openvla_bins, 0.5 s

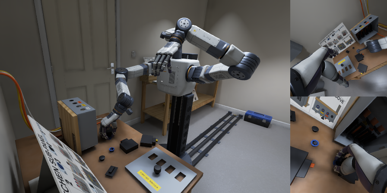R -202 223 816, -4 95 32, -87 12 -47, 17, tips 15 29 124, 24 60 126, 6 62 125, -10 40 66, -22 39 60. L 81 -116 682, -4 95 32, 72 -19 67, 96, tips 15 12 123, 21 -106 124, 4 -106 125, -13 -107 122, -28 -104 102. Base. Camera 497, 4 -95 -32

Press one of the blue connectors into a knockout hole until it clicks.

128 128 128 128 128 128 0 128 132 127 128 126 127 128 127 128 128 128 127 129 128 127 128 128 128 128 128 128 255 128 128 128 128 128 128 128 128 128 128 128 128 128 128 128 128 128 128
